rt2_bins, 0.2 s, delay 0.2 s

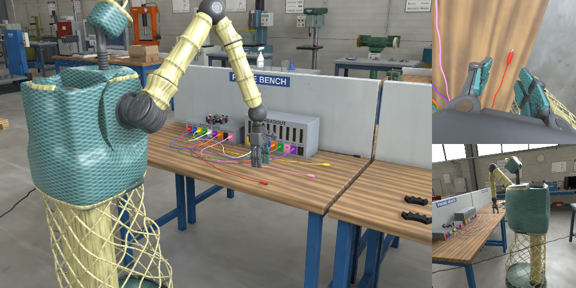R 514 -477 103, 0 -9 -100, -100 0 0, 56. Base. Camera -948 -1403 774, 73 60 -32, 63 -78 -2

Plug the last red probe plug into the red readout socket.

0 128 128 121 128 128 127 128 128 128 128
